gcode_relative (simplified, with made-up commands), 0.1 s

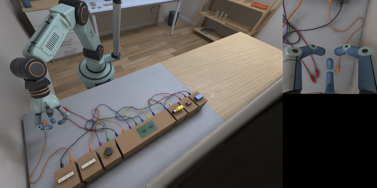R 494 -345 98, 38 -14 -92, -33 -94 0, 24, tips 0 -20 132, 17 10 132, -17 10 133. Base. Camera 885 -189 636, -50 38 -78, 54 84 6

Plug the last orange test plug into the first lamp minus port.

G91 G1 X-22.3 Y-1.7 Z6.7 A0.2 B2.9 C-7.6 S24.0
